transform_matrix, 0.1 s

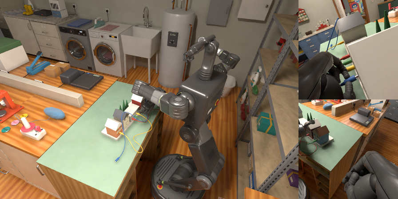R 329 -475 1133, -21 36 -91, 87 50 0, 0, tips 21 44 80, 18 48 125, 6 44 74, -10 40 66, -23 39 60. L 386 82 899, 28 39 -88, 18 -92 -35, 0, tips 18 -35 106, 19 -55 108, 7 -45 62, -10 -43 56, -22 -42 51. Base. Camera -291 849 1865, 48 -61 -63, -78 -63 2
right matrix: -0.455 0.866 -0.209 0.329 0.789 0.501 0.356 -0.475 0.413 -0.002 -0.911 1.133; gripper: 0.000; thumb: 0.021 0.044 0.080; index: 0.018 0.048 0.125; middle: 0.006 0.044 0.074; ring: -0.010 0.040 0.066; little: -0.023 0.039 0.060
left matrix: 0.941 0.182 0.285 0.386 0.061 -0.921 0.385 0.082 0.333 -0.345 -0.878 0.899; gripper: 0.000; thumb: 0.018 -0.035 0.106; index: 0.019 -0.055 0.108; middle: 0.007 -0.045 0.062; ring: -0.010 -0.043 0.056; little: -0.022 -0.042 0.051
base: 0.000 0.000 0.000

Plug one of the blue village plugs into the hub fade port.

right matrix: -0.455 0.866 -0.209 0.329 0.789 0.501 0.357 -0.475 0.413 -0.002 -0.911 1.133; thumb: 0.021 0.044 0.081; index: 0.017 0.048 0.124; middle: 0.006 0.044 0.075; ring: -0.010 0.040 0.067; little: -0.022 0.039 0.060
left matrix: 0.949 0.173 0.263 0.391 0.064 -0.923 0.379 0.083 0.308 -0.343 -0.887 0.900; thumb: 0.019 -0.047 0.100; index: 0.021 -0.043 0.100; middle: 0.007 -0.045 0.063; ring: -0.010 -0.044 0.056
